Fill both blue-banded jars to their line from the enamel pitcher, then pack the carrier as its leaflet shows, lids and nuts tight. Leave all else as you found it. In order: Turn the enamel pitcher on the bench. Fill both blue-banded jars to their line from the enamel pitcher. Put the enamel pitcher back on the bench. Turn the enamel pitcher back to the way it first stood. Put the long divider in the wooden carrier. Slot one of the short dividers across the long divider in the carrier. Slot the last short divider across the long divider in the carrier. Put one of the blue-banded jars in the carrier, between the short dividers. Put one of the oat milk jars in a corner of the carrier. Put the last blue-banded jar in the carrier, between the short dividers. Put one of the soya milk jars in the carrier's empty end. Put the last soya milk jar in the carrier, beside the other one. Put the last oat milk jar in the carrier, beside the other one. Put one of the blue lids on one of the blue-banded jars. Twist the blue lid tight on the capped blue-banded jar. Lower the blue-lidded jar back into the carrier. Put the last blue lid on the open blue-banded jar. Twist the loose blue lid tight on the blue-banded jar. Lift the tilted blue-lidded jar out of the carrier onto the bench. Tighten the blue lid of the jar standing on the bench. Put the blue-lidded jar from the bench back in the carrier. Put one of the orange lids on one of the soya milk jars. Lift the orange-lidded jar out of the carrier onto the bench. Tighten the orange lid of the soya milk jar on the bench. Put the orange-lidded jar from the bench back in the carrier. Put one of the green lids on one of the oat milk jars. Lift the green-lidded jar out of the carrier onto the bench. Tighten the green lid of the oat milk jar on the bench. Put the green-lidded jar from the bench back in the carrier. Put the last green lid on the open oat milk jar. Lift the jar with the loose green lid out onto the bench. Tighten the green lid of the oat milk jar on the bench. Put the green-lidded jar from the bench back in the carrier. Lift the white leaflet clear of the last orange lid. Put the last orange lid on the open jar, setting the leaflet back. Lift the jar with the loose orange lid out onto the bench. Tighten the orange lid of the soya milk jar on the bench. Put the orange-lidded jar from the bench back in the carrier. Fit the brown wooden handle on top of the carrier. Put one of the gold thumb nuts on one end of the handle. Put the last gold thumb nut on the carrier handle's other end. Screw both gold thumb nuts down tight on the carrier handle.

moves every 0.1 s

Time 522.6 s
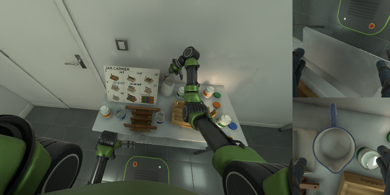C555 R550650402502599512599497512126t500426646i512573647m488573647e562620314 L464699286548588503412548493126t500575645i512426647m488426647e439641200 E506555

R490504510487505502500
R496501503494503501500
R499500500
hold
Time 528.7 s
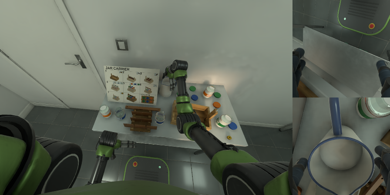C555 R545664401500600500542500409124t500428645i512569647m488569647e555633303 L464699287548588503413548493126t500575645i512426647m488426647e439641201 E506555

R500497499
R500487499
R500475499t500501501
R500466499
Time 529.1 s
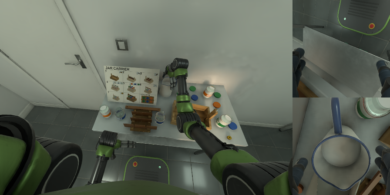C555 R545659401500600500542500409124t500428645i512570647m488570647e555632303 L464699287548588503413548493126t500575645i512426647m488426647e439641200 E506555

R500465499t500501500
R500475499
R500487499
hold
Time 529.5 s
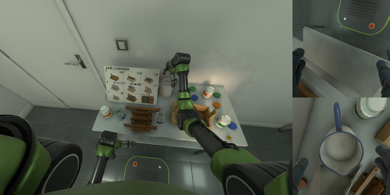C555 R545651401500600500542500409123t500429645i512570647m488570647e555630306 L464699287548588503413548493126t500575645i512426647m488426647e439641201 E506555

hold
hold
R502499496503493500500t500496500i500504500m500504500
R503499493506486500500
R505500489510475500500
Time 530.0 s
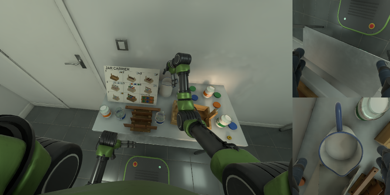C555 R545651401500600503548502412126t500426645i512573647m488574647e556631305 L464699287548588503413548493126t500575645i512426647m488426647e439641200 E506555

R507501486512468500500t500499500
R509501483514463499500
R510502481515461498500
R509502480516461498500
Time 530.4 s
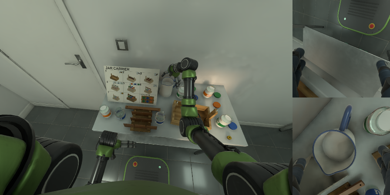C555 R548652396497598518578513439126t500425645i512574647m488574647e560637298 L464699287548588503413548493126t500575645i512426647m488426647e439641201 E506555

R508502479517461497500
R508502479518462496500
R507504480520463495500
R505509483523466494500
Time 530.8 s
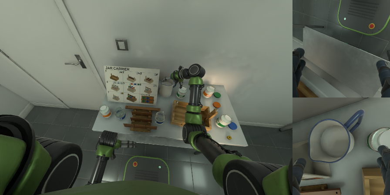C555 R550652390490593536597517484126t500425645i512574647m488574647e563642290 L464699287548588503413548493126t500575645i512426647m488426647e439641201 E506555

R504514487527468494500
R502518490529471494500
R502519493530474495500
R501517494526479496500
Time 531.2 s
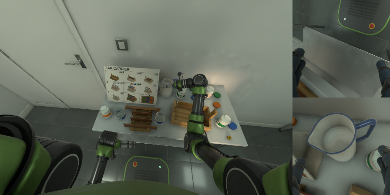C555 R551658387479578559597509524126t500425645i512574647m488574647e565647279 L464699287548588503413548493126t500575645i512426647m488426647e439641201 E506555

R501513496521484497500
R500507497513491498500
R500503499
hold
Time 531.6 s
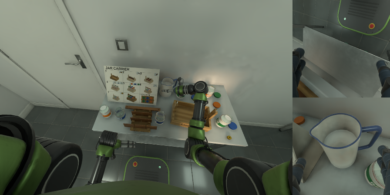C555 R551661386472567569592500538126t500425645i512574647m488574647e565650274 L464699287548588503412548493126t500575645i512426647m488426647e439641201 E506555

hold
hold
R497506506
R493513513
R490519519499501500500
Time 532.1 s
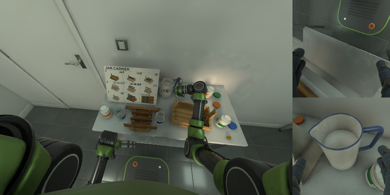C555 R550663388472567569592500538126t500425645i512574647m488574647e565649275 L464699287548588503412548493126t500575645i512426647m488426647e439641201 E506555

R490521521
R490521522
R490521522
R491520520
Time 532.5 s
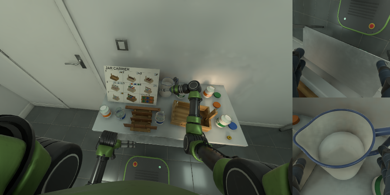C555 R547671396472567569593500537126t500425645i512574647m488574647e564647280 L464699287548588503412548493126t500575645i512426647m488426647e439641201 E506555

R493517518
R495512511
hold
hold
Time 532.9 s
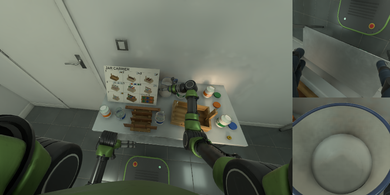C555 R545676401472567569593500537126t500425645i512574647m488574647e564645284 L464699287548588503412548493126t500575645i512426647m488426647e439641201 E506555

Rt500505500i500496500m500496500
Rt500513500i500488500m500488500
Rt500512500m500488500
Rt500512500i500490499m500489499
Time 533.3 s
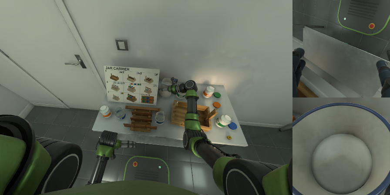C555 R545676401472567569593500537110t500436646i512563647m488563647e564645284 L464699287548588503413548493126t500575645i512426647m488426647e439641201 E506555

Rt500512500i500490500m500489500
Rt500512500i500489500m500489500
Rt500501500i500501500m500499500
Rt500513501i500492501m500489501
Rt500528499i500480501m500477501
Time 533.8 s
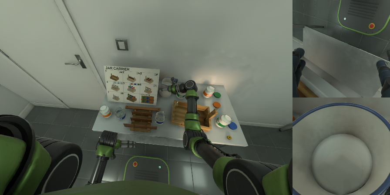C555 R545676401472567569593500537096t500443645i512556647m488557646e564645284 L464699287548588503413548493126t500575645i512426647m488426647e439641201 E506555

Rt500540495i500470499m500468499
Rt500538496i500472499m500468499
Rt500540494i500469498m500465498
hold
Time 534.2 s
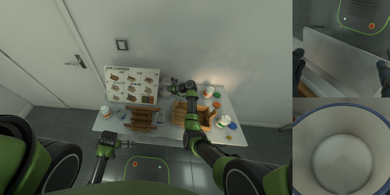C555 R545676401473567569593500537093t500446645i512555647m488557646e564645284 L464699287548588503413548493126t500575645i512426647m488426647e439641201 E506555

hold
R501488499
R501477499
R501465500
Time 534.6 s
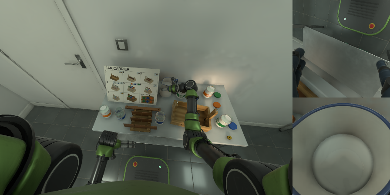C555 R545674400473568568593500537092t500446645i512555647m488557646e564645283 L464699286548588503413548493126t500575645i512426647m488426647e439641200 E506555

R500455500
R501443498501500500500
R501431499502500500500
R501421500
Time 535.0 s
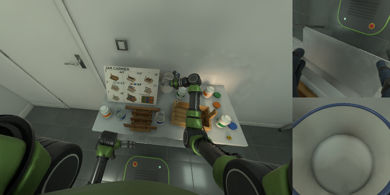C555 R545657401472567569593500537092t500446645i512555647m488557646e564644286 L464699286548588503412548493126t500575645i512426647m488426647e439641200 E506555

R500415501502501501500
R499412500
R498411498
R498412497500499500500
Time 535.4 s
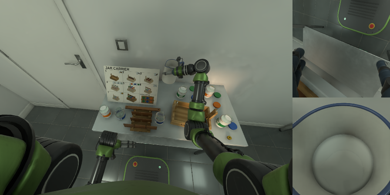C555 R545629401472566570593501536092t500446645i512555647m488557646e566638295 L464699286548588503412548493126t500575645i512426647m488426647e439641200 E506555

R498416496499499499500
R499430497
R500447497
R500469497500499499500
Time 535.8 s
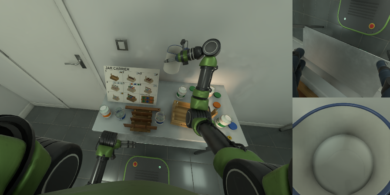C555 R545605401472567569593500537092t500446645i512555647m488557646e567627307 L464699286548588503413548493126t500575645i512426647m488426647e439641200 E506555

hold
hold
hold
hold
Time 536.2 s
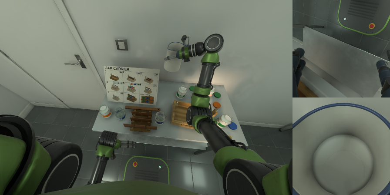C555 R545602400472567569593500538092t500446645i512555647m488557646e567625309 L464699286548588503412548493126t500575645i512426647m488426647e439641200 E506555

R500494498 L500497499
R500488498e500490501 L500491499e501493501
R500478498e500481501 L500482499e501484501
R500469497e500473502 L499473499e501476501
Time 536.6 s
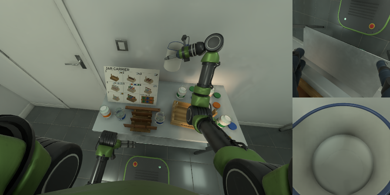C555 R545601401472567569593500538092t500446645i512555647m488557646e567625309 L464698286548588503413548493126t500575645i512426647m488426647e439641200 E506555

R500464497e500469504 L499468498e501474501
R500466497e500470503 L499469498e500475501
R500468498e500472502 L500471498e500475502
R499473498e500474500 L500476499e500475502
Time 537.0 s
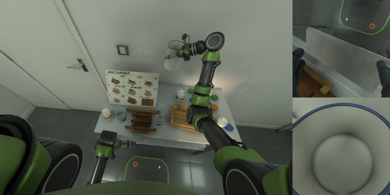C555 R545600401472567569593500538092t500446645i512555647m488557646e568624310 L464697286548588503412548493126t500575645i512426647m488426647e439641200 E506555

R499479498e499478497 L500482499e500476502
hold
R500494497
hold
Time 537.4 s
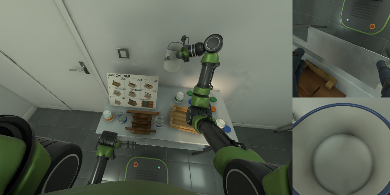C555 R544602401472567569593500538092t500446645i512555647m488557646e567626309 L464699286548588503412548493126t500575645i512426647m488426647e439641200 E506555

hold
hold
hold
B498504497
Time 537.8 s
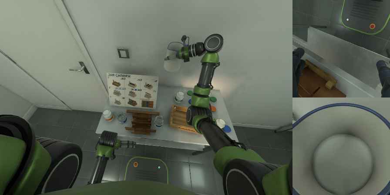C555 R545602401472567569593500538092t500446645i512555647m488557646e567625308 L464699286548588503412548493126t500575645i512426647m488426647e439641200 E506555

B494511490
B489521480
B484530472
B479540464
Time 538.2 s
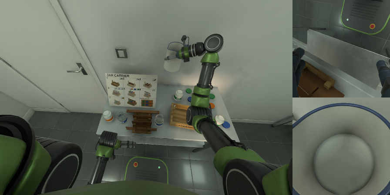C555 R544602400472567569593500538092t500447645i512555647m488557646e565625308 L463699286547588503412548493126t500575645i512426647m488426647e437640198 E506555

B475548457
B473554451
B471558446
B470562443
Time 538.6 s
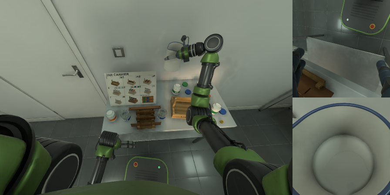C555 R544602401472567569593500538092t500446645i512555647m488557646e567626309 L464699286548588504412548493126t500575645i512426647m488426647e439641200 E506555

B469564441
B469564442
B469562443
B471559446
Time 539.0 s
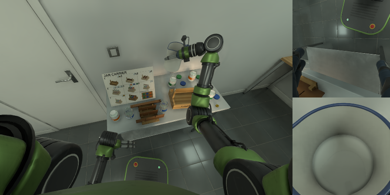C555 R545602401472567569593500538092t500446645i512555647m488557646e567625309 L464699286548588503412548493126t500575645i512426647m488426647e439641200 E506555

B473555450
B476549456
B479541462
B484532470
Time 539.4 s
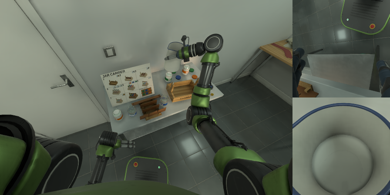C555 R545602401472567569593500538092t500446645i512555647m488557646e569625309 L465699287548588503413548493126t500575645i512426647m488426647e440641201 E506555

B488522479
B493513488
hold
hold
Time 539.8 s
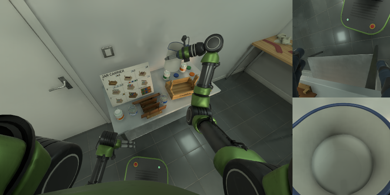C555 R545602401472567569593500538092t500446645i512555647m488557646e569625309 L465699287548588503413548493126t500575645i512426647m488426647e439641201 E506555

hold
hold
hold
hold
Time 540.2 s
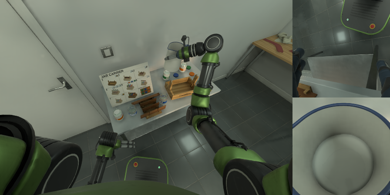C555 R544602401472567569593500538092t500447645i512555647m488557646e567625308 L464699286548588503412548493126t500575645i512426647m488426647e438641199 E506555

hold
hold
hold
hold
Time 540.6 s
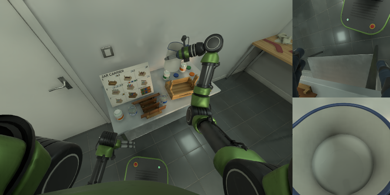C555 R545602401472567569593500538092t500446645i512555647m488557646e567625309 L464699286548588503413548493126t500575645i512426647m488426647e439641200 E506555

hold
hold
R492505495500497499500 L499495510506502503500
R483515493500494499500 L498489525513503507500
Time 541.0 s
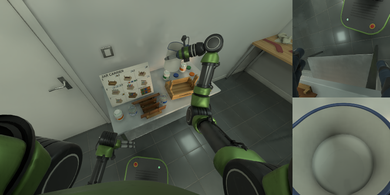C555 R544602401472567569592500538092t500447645i512555647m488557646e567626308 L464699287547588504412547494126t500575645i512426647m488426647e438641200 E506555

R470530490499489499500 L498480545523506512500
R462539488499486498500 L497472560530509516500
R457544486499484498500 L498466568534511519500
R456546486499484498500 L499464568534512521500
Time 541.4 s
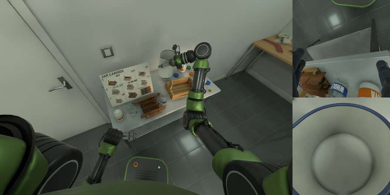C555 R533615397464569563586499551092t500447645i512555647m488557646e562631304 L463691306533590528406530515126t500575645i512426647m488426647e431644207 E506555

R456546485499484499500 L500468556529510518500
R456546485500483499500 L501475541522508514500
R457546484500483500500 L500485523513504508500
R457546484500483500500 L500492510507502504500
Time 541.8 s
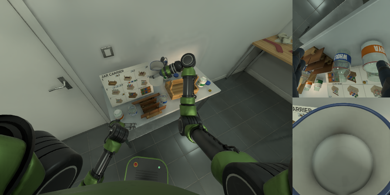C555 R517632393453570554574498567092t500447645i512555647m488557646e557635299 L463681323522584549405507530126t500575645i512426647m488426647e428646214 E506555

R457546485500483501500
R457546485500483501500
R457546485500484501500
R457546485501484501500
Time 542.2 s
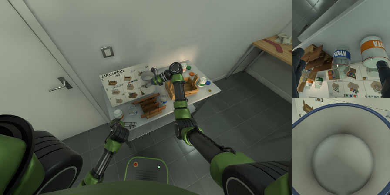C555 R502650388442569543559499580092t500447645i512555647m488557646e552637296 L463681324521583551405505530126t500575645i512426647m488426647e428646214 E506555

R457546485501484501500
R459545485501484502500
R466537487500486502500
R474527489500489502500
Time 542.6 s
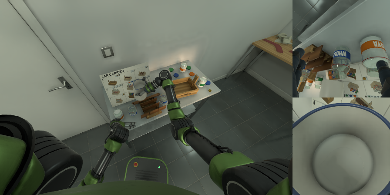C555 R487666384434568532543500590092t500446645i512555647m488557647e547636297 L463681324521583551405505530126t500575645i512426647m488426647e428646214 E506555

R486514493
hold
R500498498
hold
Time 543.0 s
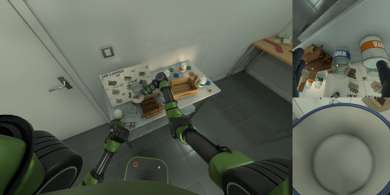C555 R483671382431567528538500592092t500447645i512555647m488557646e546635298 L463681324521583551405505530126t500575645i512426647m488426647e428646214 E506555

hold
hold
hold
R502496498
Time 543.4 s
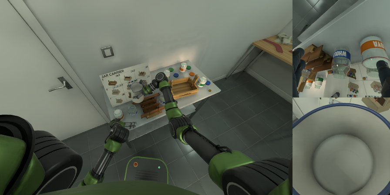C555 R483671382432567528539500592092t500447645i512555647m488557646e545635298 L463681324521583551405505530126t500575645i512426647m488426647e428646214 E506555

R502495498
hold
hold
hold
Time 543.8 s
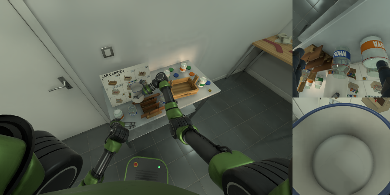C555 R483671382432567528539500592092t500447645i512555647m488557646e545635298 L463681324521583551405505530126t500575645i512426647m488426647e428646214 E506555

R500499498508499496500
R498502497515499492500
R497504495521499490500
R498504493522500491500
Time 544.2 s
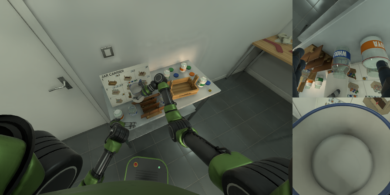C555 R482672382436568537537485592092t500446645i512555647m488557647e545638293 L463681324521583551405505530126t500575645i512426647m488426647e428646214 E506555

R499503493523500492500
R499505492523500492500
R500505493523500492500
R500506493522500492500i500470498
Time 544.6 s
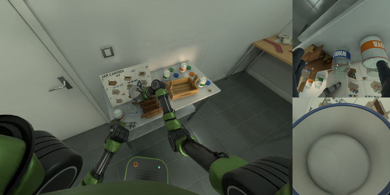C555 R482675381442561554534458584092t500446645i512555647m488557647e545645283 L463681324521583551405505530126t500575645i512426647m488426647e428646214 E506555

R500505495522500492500
R500506496522500492500t500540494i500468498
R501504497518500493500
R501502498514500495500
